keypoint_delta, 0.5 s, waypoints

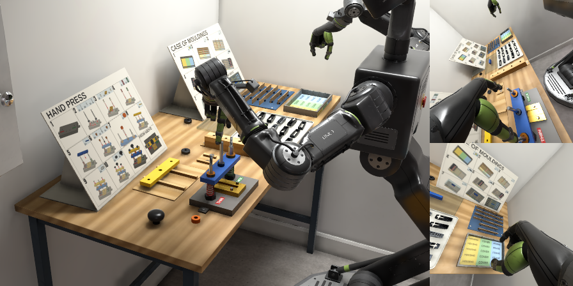R 408 597 2027, 0 100 -1, -69 0 72, 27, tips 15 18 125, 15 75 126, 7 44 74, -10 40 66, -21 39 60. L 34 630 1385, 0 100 -1, -19 -1 -98, 96, tips 15 13 123, 24 -102 125, 6 -106 125, -10 -40 67, -21 -38 62. Base. Camera 828, 1 43 90, 100 -2 0

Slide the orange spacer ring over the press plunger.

R500500500503500497497500503t501500500i500500500m499500499r500500499l501500499 L499489498504500513497500486t500485501i500509500m501510500r500500500l500499498 B500500500
